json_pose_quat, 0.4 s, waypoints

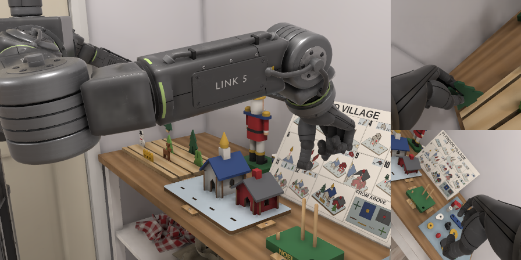R 501 -399 1048, 0 0 -100, 83 56 0, 24, tips 13 14 91, 14 65 91, 5 36 62, -9 34 55, -18 33 50. L 415 652 881, 4 0 -100, -93 -35 -3, 1, tips 13 -34 105, 20 -47 106, 5 -48 105, -9 -35 47, -18 -35 43. Base. Camera 203 -954 1280, 19 94 -27, 98 -21 -4
{"right": {"position": [0.501, -0.399, 1.048], "rotation": [0.001, -0.468, -0.884, 0.002], "gripper": 0.024, "thumb": [0.013, 0.014, 0.091], "index": [0.014, 0.065, 0.091], "middle": [0.005, 0.036, 0.062], "ring": [-0.009, 0.034, 0.055], "little": [-0.018, 0.033, 0.050]}, "left": {"position": [0.415, 0.652, 0.881], "rotation": [0.010, -0.823, 0.568, -0.015], "gripper": 0.001, "thumb": [0.013, -0.034, 0.105], "index": [0.020, -0.047, 0.106], "middle": [0.005, -0.048, 0.105], "ring": [-0.009, -0.035, 0.047], "little": [-0.018, -0.035, 0.043]}, "base": [0.000, 0.000, 0.000]}

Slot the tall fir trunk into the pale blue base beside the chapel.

{"right": {"position": [0.501, -0.399, 1.047], "gripper": 0.025, "thumb": [0.013, 0.013, 0.091], "middle": [0.005, 0.037, 0.062], "little": [-0.018, 0.033, 0.049]}, "left": {"position": [0.439, 0.501, 0.915], "rotation": [0.013, -0.825, 0.564, -0.034], "gripper": 0.000, "thumb": [0.014, -0.049, 0.099], "index": [0.019, -0.039, 0.103], "middle": [0.004, -0.041, 0.102], "ring": [-0.008, -0.035, 0.047]}}
